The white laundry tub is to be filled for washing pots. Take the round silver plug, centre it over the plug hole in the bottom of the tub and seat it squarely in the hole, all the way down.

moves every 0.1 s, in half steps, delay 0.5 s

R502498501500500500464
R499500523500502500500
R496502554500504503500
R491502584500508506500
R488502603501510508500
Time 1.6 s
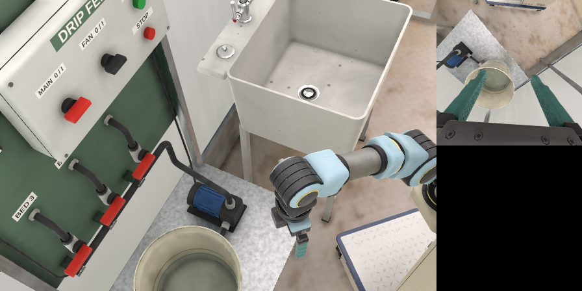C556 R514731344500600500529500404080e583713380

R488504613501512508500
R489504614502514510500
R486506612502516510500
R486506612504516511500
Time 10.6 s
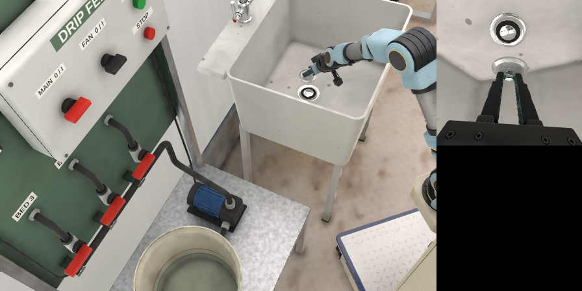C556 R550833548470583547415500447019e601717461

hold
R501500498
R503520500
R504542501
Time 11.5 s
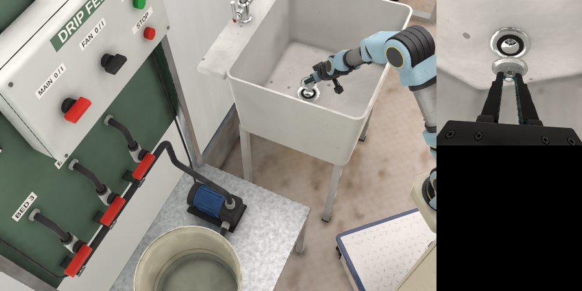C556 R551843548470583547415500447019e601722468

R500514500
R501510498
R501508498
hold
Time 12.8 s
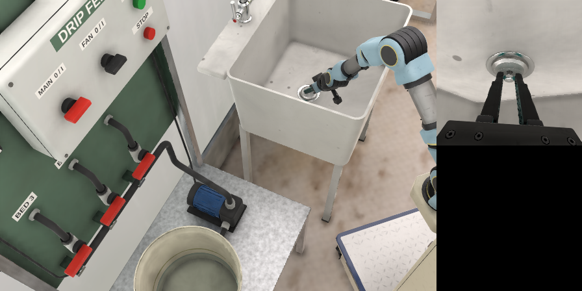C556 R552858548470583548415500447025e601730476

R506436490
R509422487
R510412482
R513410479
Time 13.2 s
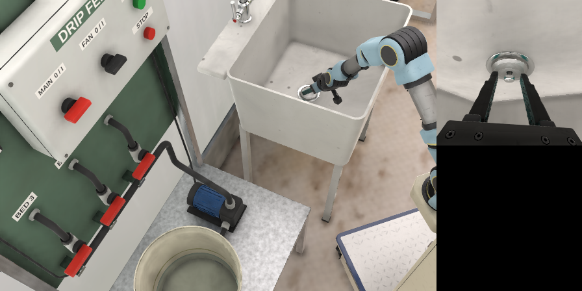C556 R552857548470583547415500447039e601730476

R514414478
R514422480
R511434481
R511446483
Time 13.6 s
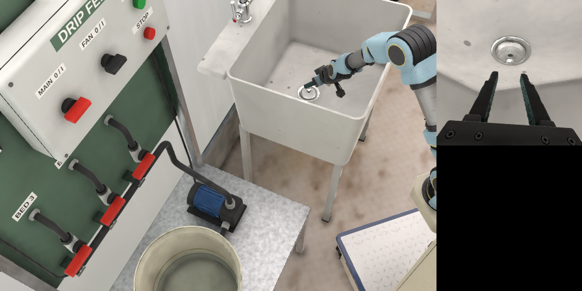C556 R553843546470583548415500447039e603722469

R506468490
R503490497
hold
hold
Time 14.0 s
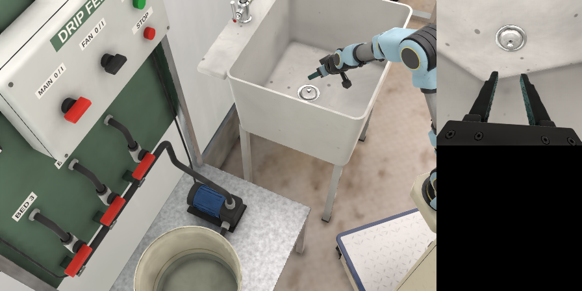C556 R556826542470583548415500447039e606711456

hold
hold
hold
R502500501
hold
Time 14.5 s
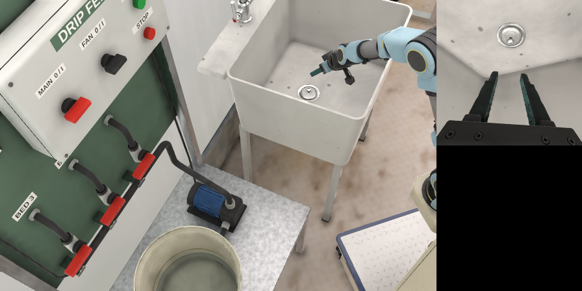C556 R557820540470583547415500447039e608707450

hold
hold
R500498500
hold
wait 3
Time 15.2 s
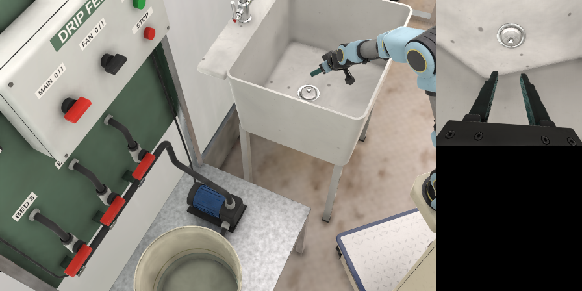C556 R557820540470583547415500447039e608707450

hold
hold
hold
hold
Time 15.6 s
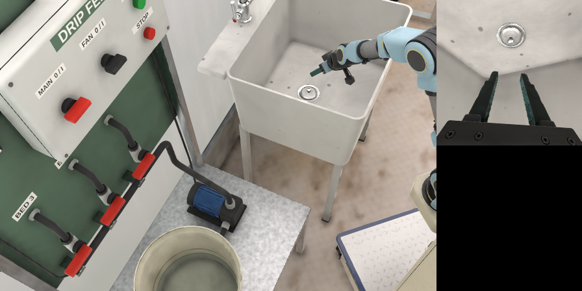C556 R557820540470583547415500447039e608707450

hold
hold
hold
hold
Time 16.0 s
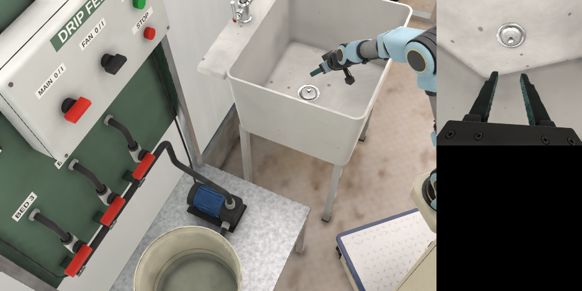C556 R557820540470583547415500447039e608707450

done
